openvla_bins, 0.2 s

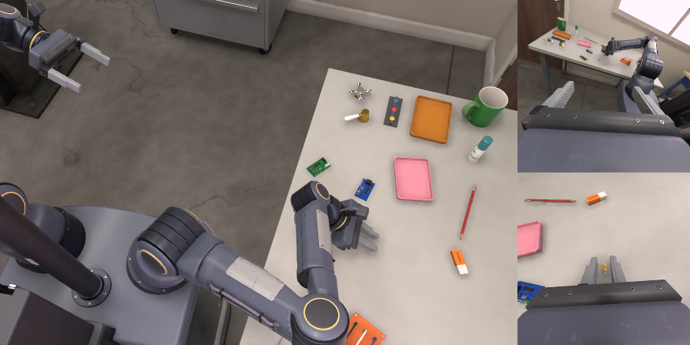R 283 171 1079, 75 49 45, -27 84 -47, 23. L -393 -233 1018, 87 49 8, -32 67 -68, 110. Camera 1055, -1 -49 -87

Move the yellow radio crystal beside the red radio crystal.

128 130 132 128 128 128 53 128 128 128 128 128 128 255
